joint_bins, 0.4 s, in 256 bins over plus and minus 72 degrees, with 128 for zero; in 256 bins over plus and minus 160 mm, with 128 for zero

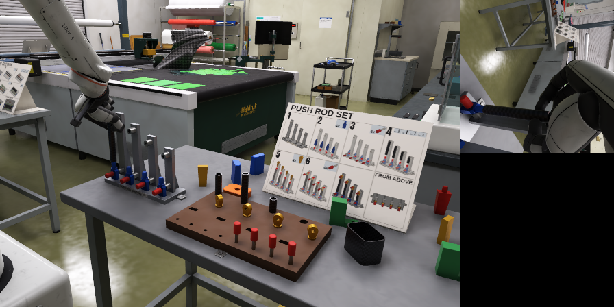R joints -27 20 115 -57 -23 -1, 647 360 157, 69 3 -72, 0 100 3, 5, tips 25 47 155, 25 83 157, 9 63 94, -14 59 84, -31 57 76. Torso joints 575. Base. Camera -53 -539 462, 79 51 -33, 55 -83 2

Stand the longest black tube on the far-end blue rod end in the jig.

128 131 129 137 126 120 0 128 128 128 128 128 128 128 128 128 128 128 128 128 128 128 128 128 128 128
